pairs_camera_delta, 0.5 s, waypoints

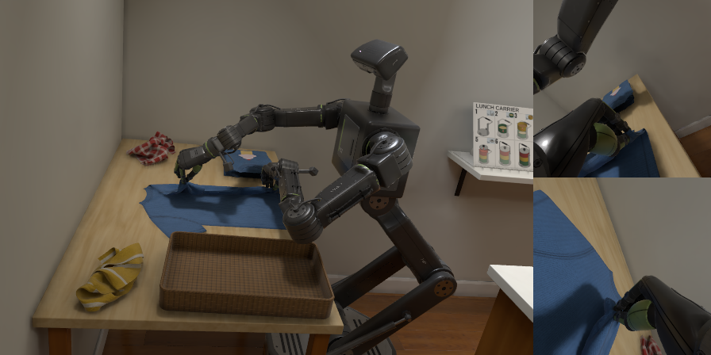R -276 6 1591, -35 63 70, -90 -1 -44, 0, tips 15 39 125, 22 50 126, 3 48 124, -13 47 121, -28 49 109. L 31 30 1729, -17 68 72, 15 74 -66, 0, tips 14 -40 124, 23 -51 126, 4 -50 125, -13 -47 121, -28 -49 110. Base. Camera 722, 13 -92 -38

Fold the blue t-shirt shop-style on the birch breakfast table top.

R: position x=+0 y=+24 z=-13 rotation rx=+3.0 ry=-2.2 rz=-0.7 thumb thumb_x=+4 thumb_y=+35 thumb_z=-17 index index_x=-3 index_y=-20 index_z=-9 middle middle_x=+2 middle_y=-7 middle_z=-4 ring ring_x=+0 ring_y=+0 ring_z=+0 little little_x=+0 little_y=+0 little_z=+0 | L: position x=+0 y=+6 z=-6 rotation rx=+2.7 ry=-1.8 rz=-1.4 thumb thumb_x=+5 thumb_y=-30 thumb_z=-15 index index_x=-4 index_y=+19 index_z=-9 middle middle_x=+1 middle_y=+10 middle_z=-5 ring ring_x=+0 ring_y=+0 ring_z=+0 little little_x=+0 little_y=+0 little_z=+0 | base forward=+0 left=+0 turn_left=+0.0
